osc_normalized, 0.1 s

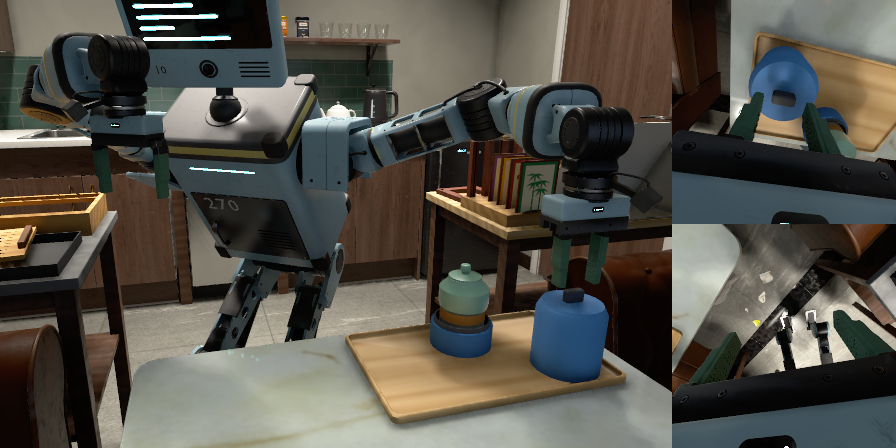R 494 30 253, 0 0 -100, 0 -100 0, 110. L 378 729 152, 1 0 -100, 58 -81 0, 48. Base. Camera 1155 650 429, -90 -35 -27, -36 93 0

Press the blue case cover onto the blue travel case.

[0.000, 0.000, 0.000, 0.000, 0.000, 0.000, -1.00, 0.000, 0.000, -0.046, 0.001, -0.001, 0.004, 0.14, 0.000, 0.000, 0.000]
